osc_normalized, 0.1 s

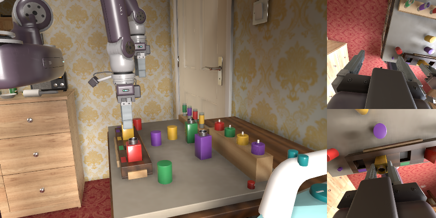R 316 38 97, 0 0 -100, 0 -100 0, 33. L 409 321 227, 1 0 -100, -1 -100 0, 94. Base. Camera 262 -658 291, 23 95 -22, 97 -25 -4

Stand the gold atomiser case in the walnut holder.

[0.001, -0.001, -0.018, 0.000, 0.000, 0.000, 0.50, 0.000, 0.000, 0.000, 0.000, 0.000, 0.000, -1.00, 0.000, 0.000, 0.000]
